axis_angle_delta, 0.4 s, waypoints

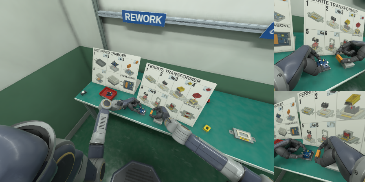R 457 1 55, 17 75 -64, 98 -22 0, 14, tips 15 27 124, 16 67 125, 7 45 63, -10 43 56, -22 42 51. L 479 93 37, -5 -75 -66, -98 18 -13, 11, tips 14 -28 124, 15 -64 125, 7 -44 68, -10 -41 60, -22 -40 55. Base. Head 14 48. Camera 109 19 642, 65 16 -75, 24 -97 0

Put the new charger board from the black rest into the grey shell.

right rotation: 0.42 0.18 0.89 0.9; gripper: 0.0; thumb: 0.1 1.0 -0.2; index: 0.1 -1.0 -0.2; middle: 0.0 0.0 0.0; ring: 0.0 0.0 0.0; little: 0.0 0.0 0.0
left position: -0.2 -0.3 -0.7; rotation: -0.82 -0.53 0.21 0.2; gripper: 0.0; thumb: 0.0 -0.4 -0.1; index: 0.0 0.5 -0.1; middle: 0.0 0.0 0.0; ring: 0.0 0.0 -0.1; little: 0.1 0.1 0.0
base: 0.0 0.0 0.0
head: -0.1 0.0
